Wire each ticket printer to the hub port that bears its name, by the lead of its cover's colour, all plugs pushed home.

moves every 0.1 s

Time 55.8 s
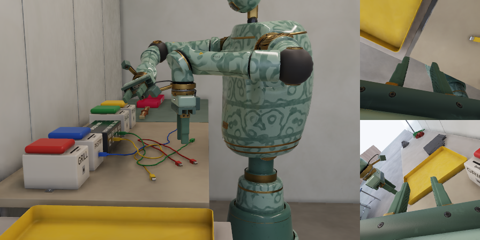C510 R461542584485525404411539524042e479508706 L502566529500600500481500598042e569512502

R542513474504472512500e500519477
R537521481507475512500e501520478
R530527487510478512500e502519478
R525531491513481512500e503517478
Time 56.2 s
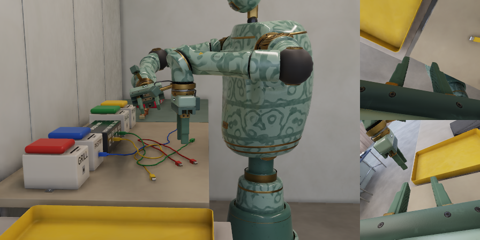C510 R478553574518538409403520489042e479515696 L502567529500600500481500598042e569512502

R518533495514485511500e504516479
R511534498515488511500e505514480
R505534501516490511500e506514481
R501533503516493511500e505512482
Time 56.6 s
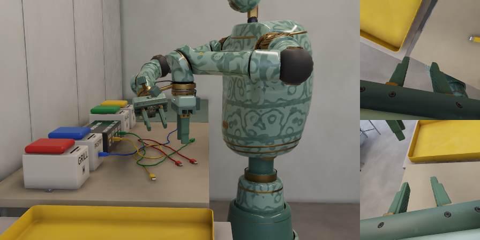C510 R482566573525558422403511477042e481522687 L502566529500600500481500598042e569512502

R497530505516496510500e505510484
R494527506515498509500e506509485
R493523506513499507500e506508486
R493520506512500506500e505508488
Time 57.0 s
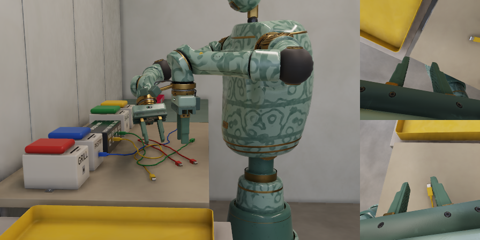C510 R480579576519578440404504474042e484527680 L503566529500600500481500598042e569512502

R493516506511501506500e504507489
R493513505509501505500e504505492
R495509504507501504500e504504493
R497507504505501503500e503503495
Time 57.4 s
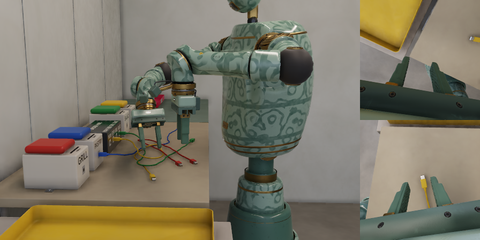C510 R477584578514585449403501475042e485529676 L502566529500600500481500598042e569512502

R498504502503501502500e502501497
hold
hold
R501507500500500500488
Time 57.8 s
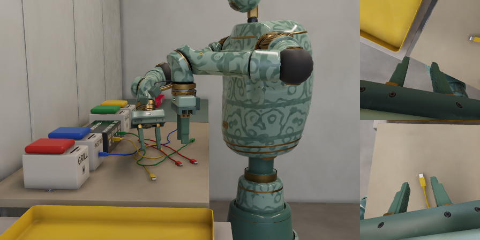C510 R477585578512587451403500476042e486530676 L502567529500600500481500598042e569512502

R501516500
R501522499
R501524498
R502525498
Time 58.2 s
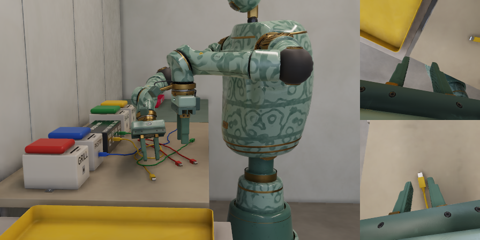C510 R477595578512587452403500476030e488534674 L502567529500600500481500598042e569512502

R502526498
R501526498
R501524498
R501518499
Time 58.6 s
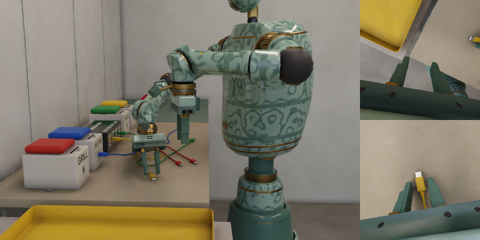C510 R478606577512587452403500476030e492540671 L502567529500600500481500598042e569512502

R500510500
R500504500
hold
hold
hold
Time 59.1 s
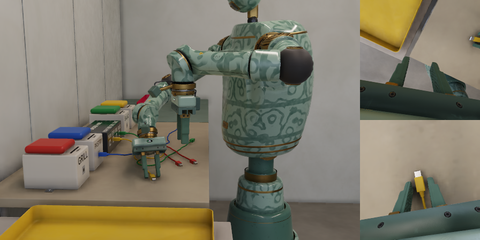C510 R478608577512587451403500476030e493541670 L502567529500600500481500598042e569512502

R500499500500500500470
hold
hold
hold
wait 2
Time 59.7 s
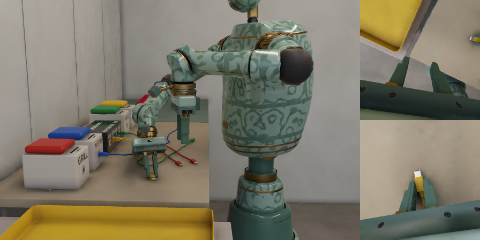C510 R478608576512587451403500476015e493541670 L503567529500600500481500598042e569512502

R500494503
R500484508
R498472516499503500500
R497461524498509499500
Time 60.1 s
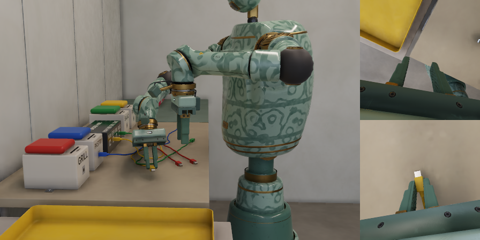C510 R477601580511586451402499478015e489538676 L502567529500600500481500598042e569512502

R496456531497513499500
R496457536497514499500e486488550
R496461540497515499500
R495466544497515499500
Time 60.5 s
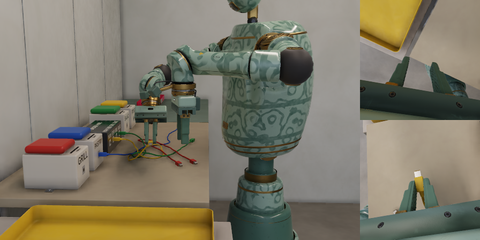C510 R475583595500584445400499499015e483533697 L503567529500600500481500598042e569512502

R496471547497515499500
R496475550497515500500
R495478553497515500500
R495482554498515500500
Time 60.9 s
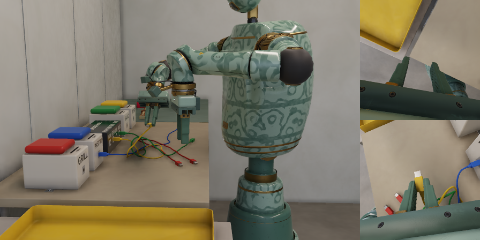C510 R473571619486580442403500524015e485529720 L503567529500600500481500598042e569512502

R495486555498515500500
R495490555498515500500
R495493556499515500500
R495494556500515501500
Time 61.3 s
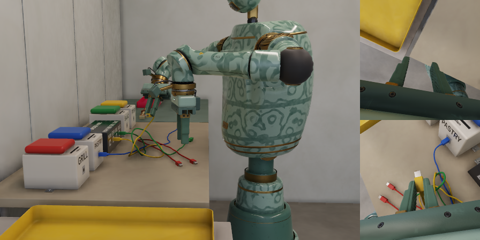C510 R472567640474579444409500542015e496526742 L503567529500600500481500598042e569512502

R496496557500515500500
R496498557499515500500
R495500558500515500500
R495501558501515500500
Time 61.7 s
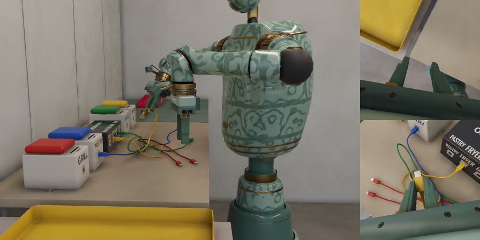C510 R470566667461578452423500564015e513520761 L503566529500600500481500598042e569512502

R496502557501515500500
R497503557500515500500
R496503557501515499500
R496503558501515499500
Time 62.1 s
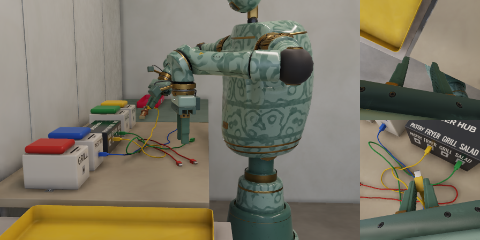C510 R468567692451579462439500579015e532510772 L503566529500600500481500598042e569512502

R496503558501515499500
R497503558502515498500
R497504558502515498500e532484505
R497505557501515498500e527487502
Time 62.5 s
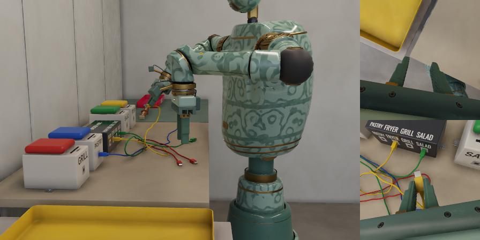C510 R467569718446580475458500591015e547500775 L503567529500600500481500598042e569512502

R496506558501515498500
R497508557502515497500
R496509557502515497500
R496509557501515497500
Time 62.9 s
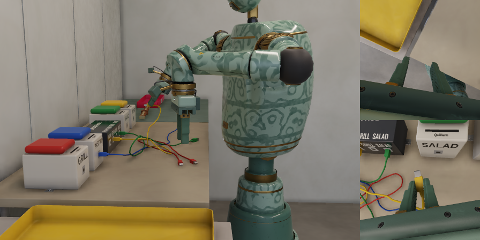C510 R466572743446583488480500598015e555495775 L503567529500600500481500598042e569512502

R496511557501515497500
R496514556501515497500
R495517555501515496500
R494519554501514496500
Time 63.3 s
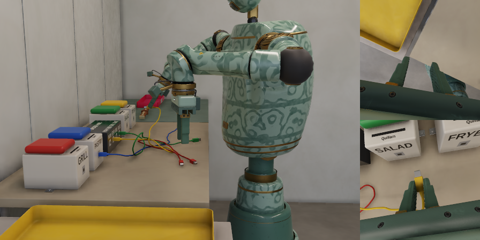C510 R465578764448585499499500600015e555494775 L503566529500600500481500598042e569512502

R493522552500510498500
R492524550500505499500
R488526548
R482528544
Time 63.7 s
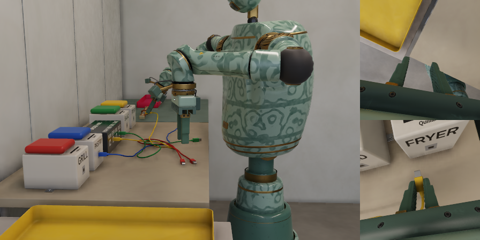C510 R460590788451587503508501600015e548500775 L503566529500600500481500598042e569512502

R479525533501500501500
R479520519
R485512508
R493505501
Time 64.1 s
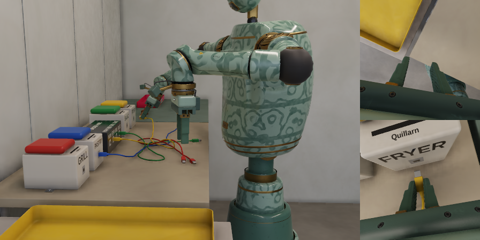C510 R453598796450587504509500600015e538509774 L502566529500600500481500598042e569512502

hold
hold
hold
hold
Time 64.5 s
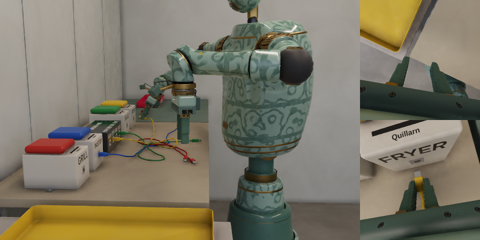C510 R453598795450587504508500600015e537509773 L503566529500600500481500598042e569512502

hold
hold
hold
R497501502
R494501504
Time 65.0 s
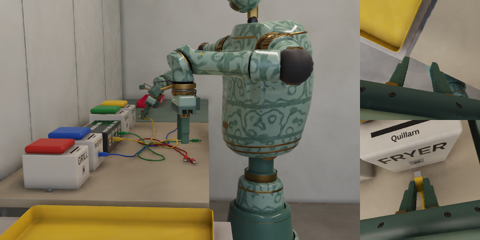C510 R453598796450587504508500600015e537510773 L503566529500600500481500598042e569512502

R493501503
R493500501
R493499501
R493499501
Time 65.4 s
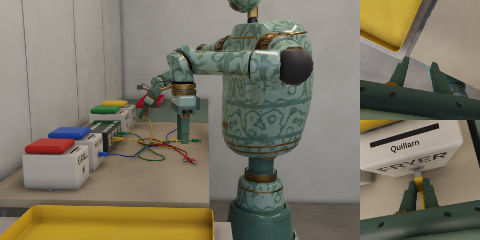C510 R449598797450587504508500600015e534511772 L503566529500600500481500598042e569512502

R493500501
R492500501
R492500501500500501500
R489500501
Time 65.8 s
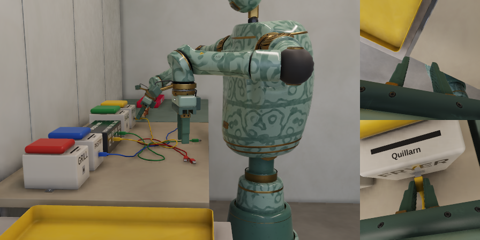C510 R447598797451587504508501600015e532513772 L503566529500600500481500598042e569512502

R487500501501500502500
R487500501501500502500
R486500502
hold
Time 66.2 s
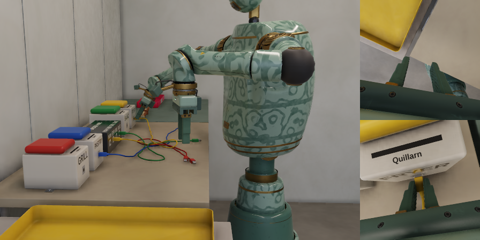C510 R446598797452587504508500600015e530514771 L503566529500600500482500598042e569512502

R492500502
R499500501500501502500
R501500500
R500500499500500500500
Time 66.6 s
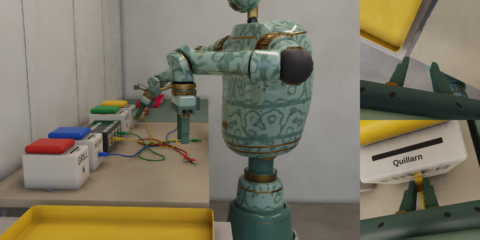C510 R445598797450587504508500600015e531514771 L503566529500600500481500598042e569512502

hold
hold
R500500500500500500527
hold
hold
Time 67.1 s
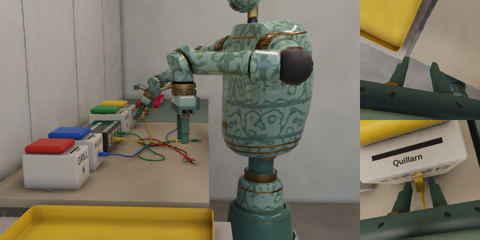C510 R445598797450587504508500600042e531514771 L503566529500600500481500598042e569512502

hold
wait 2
R501498500
R505489499
R510478499
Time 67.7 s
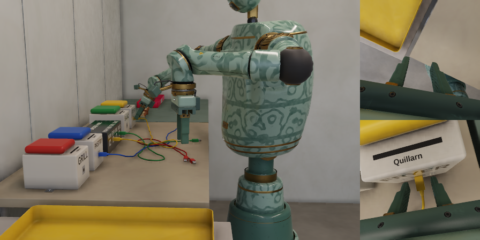C510 R446597797450587504509500600042e532513772 L502567529500600500481500598042e569512502

R519466499
R526458498
R532456498e544474508
R533460497500499500500e543479505
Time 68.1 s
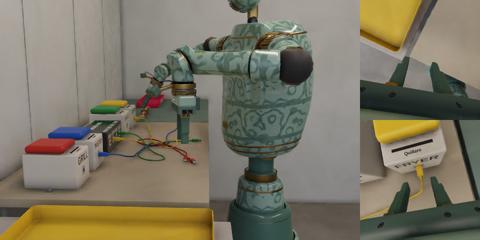C510 R456580796450587505509500600042e547502775 L503566529500600500481500598042e569512502

R528470497
R521480498
R511490499
hold
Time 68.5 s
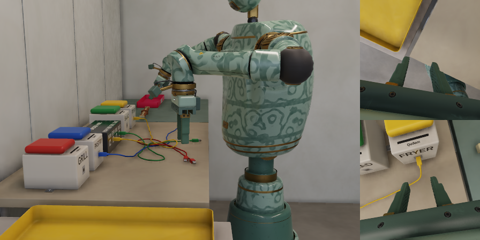C510 R465571795450586505508499600042e558496776 L503567529500600500481500598042e569512502

hold
hold
hold
R500499499
R497499496498500502500
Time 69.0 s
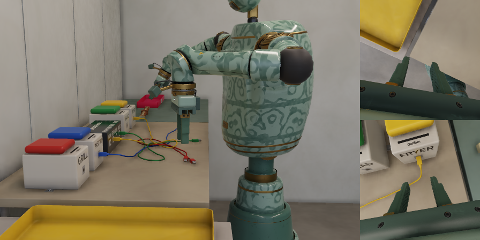C510 R465571795450587504508500600042e558496776 L503566529500600500481500598042e569512502

R493498492496500504500
R488497488495501506500
R485496484493501508500
R482495481491501510500
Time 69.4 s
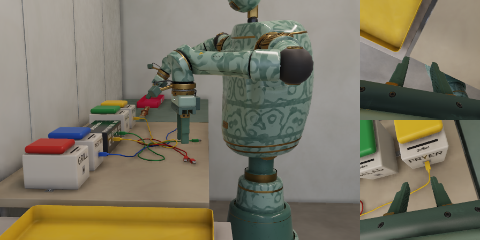C510 R460570790443582498509508599042e557498776 L503566529500600500481500598042e569512502

R479492478489502511500
R476489476488504513500
R474486476487505514500
R473483476485507515500e494505500
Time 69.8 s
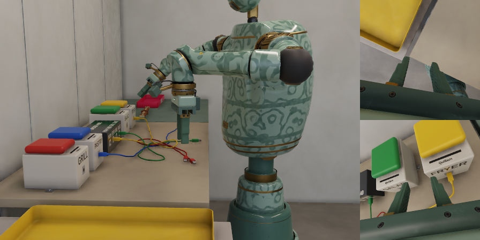C510 R450565780428569489510527596042e556501776 L503566529500600500481500598042e569512502

R472481478484509516500e493504500
R473480481483511516500e493507500
R474478484481513516500e494509500
R476479486479515514500
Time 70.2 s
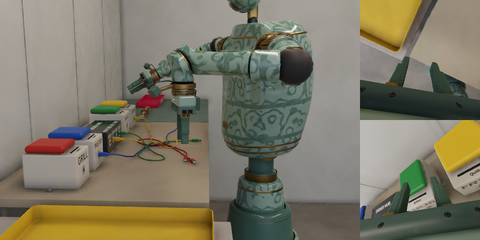C510 R439558773414549486515549586042e553504776 L503567529500600500481500598042e569512502

R478481488477518511500
R481485487473519508500e489507499 Le500500500
R484491487470520505500e488508499
R487496485467520502500e487507497
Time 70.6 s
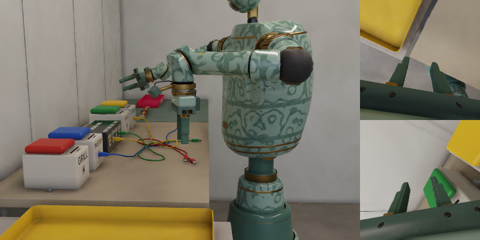C510 R430551767405532496524579556042e548507776 L503567529500600500481500598042e569512502

R492504483466521499500e486505497
R496510481467521495500e485504496
R501515480468521491500e485502496
R507521477469521488500e485500496
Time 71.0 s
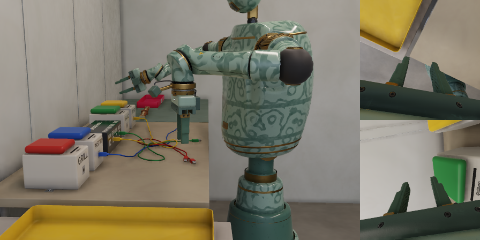C510 R426553760407536510536593502042e542508775 L502566529500600500481500598042e569512502

R513526472470520485500e484500496
R519527467471519482500
R526527461472519480500
R533525455473518478500
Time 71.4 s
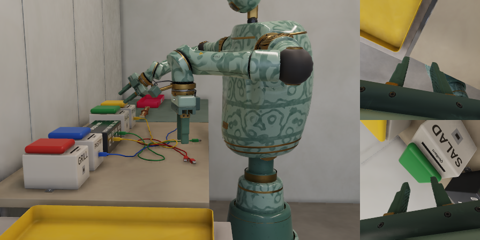C510 R434566745425565514549568445042e535508773 L502567529500600500481500598042e569512502

R539521453475517476500e484495495
R545518454478516475500e484489494 Le500498499
R549514456482516474500e485489495
R555509459485515473500e486489494 Le500501499
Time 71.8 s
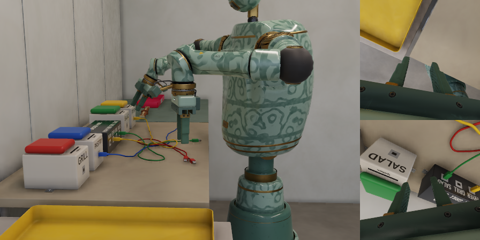C510 R452574725455589503547527416042e528505771 L503567529500600500481500598042e569512502

R557505465490513473500e487489494
R557499472494512473500e488489495
R558496476496511473500e489488494 Le500500500
R556493481499509475500e491488495
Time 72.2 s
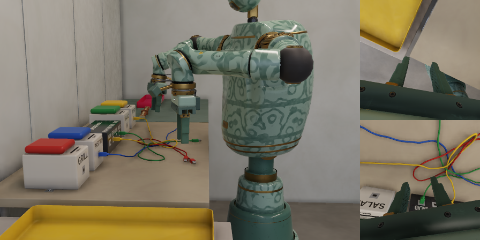C510 R477574711492600498535501406042e524500769 L503566529500600500481500598042e569512502

R553490486501508477500e493489495
R551487490503507478500e493487495
R547486494504506480500e494488495
R542485497505505482500
